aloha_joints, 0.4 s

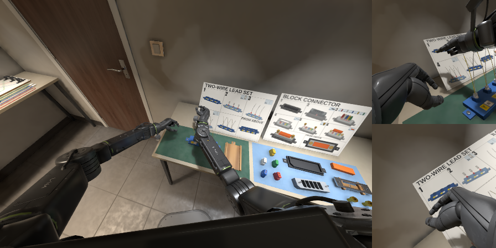R joints 17 2 -19 76 -74 -33 159, 665 -142 180, 91 38 -18, 40 -90 15, 1, tips 13 29 105, 13 49 106, 5 37 62, -9 34 55, -18 33 50. L joints 53 23 -86 56 -4 25 92, 592 -2 97, 3 -69 -73, -73 48 -49, 8, tips 13 -24 105, 13 -54 105, 5 -37 62, -8 -34 55, -18 -33 50. Torso joints 831. Base. Camera 126 -7 696, 63 -7 -77, -11 -99 0
[0.927, 0.400, -1.496, 0.970, -0.069, 0.429, 1.599, 0.10, 0.013, -0.024, 0.105, 0.013, -0.054, 0.105, 0.005, -0.037, 0.062, -0.008, -0.034, 0.055, -0.018, -0.033, 0.050, 0.297, 0.037, -0.338, 1.334, -1.286, -0.573, 2.767, 0.02, 0.013, 0.029, 0.105, 0.013, 0.049, 0.106, 0.005, 0.037, 0.062, -0.009, 0.034, 0.055, -0.018, 0.033, 0.050, 0.831, 0.000, 0.000, 0.000]

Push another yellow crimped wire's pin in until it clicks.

[0.928, 0.405, -1.496, 0.980, -0.069, 0.424, 1.599, 0.11, 0.013, -0.024, 0.105, 0.013, -0.054, 0.105, 0.005, -0.036, 0.061, -0.008, -0.034, 0.055, -0.018, -0.033, 0.050, 0.307, 0.037, -0.365, 1.359, -1.338, -0.604, 2.756, 0.02, 0.013, 0.029, 0.104, 0.013, 0.049, 0.106, 0.005, 0.037, 0.062, -0.009, 0.034, 0.055, -0.017, 0.033, 0.049, 0.830, 0.000, 0.000, 0.000]
